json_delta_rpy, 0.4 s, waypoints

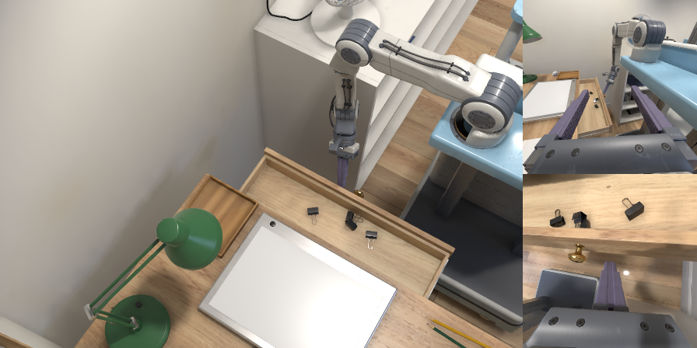R 412 -454 19, 49 28 -83, 7 -96 -28, 0. L 521 78 412, -27 -95 -18, -96 25 13, 80. Camera 1153 -173 1630, -35 -28 -89, -54 84 -5

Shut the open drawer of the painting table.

{"right": {"position": {"x": 23.7, "y": 0.7, "z": -0.3}, "rotation": {"roll": 0.3, "pitch": -0.7, "yaw": 0.5}}, "left": {"position": {"x": 0.0, "y": 0.1, "z": 0.1}}}
